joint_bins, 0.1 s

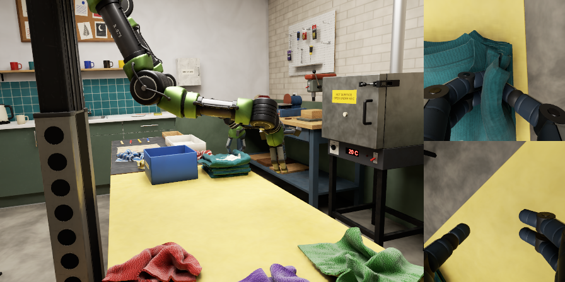R joints 17 17 65 63 -71 80, 640 -247 964, 31 25 -92, -40 -84 -36, 56, tips 0 -37 146, 12 36 147, -12 36 147. L joints 16 23 49 17 -40 150, 602 349 871, -11 1 -99, 99 -8 -11, 4, tips 0 9 144, 12 -12 146, -12 -12 146. Torso joints 836. Base. Camera 270 -1244 1227, 13 98 -17, 99 -14 -4

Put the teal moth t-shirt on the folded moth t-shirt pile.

128 128 128 128 128 128 113 128 128 128 128 128 128 128 128 128 128 125 133 130 129 127 0 128 128 128 128 128 128 128 128 128 128 128 128 128
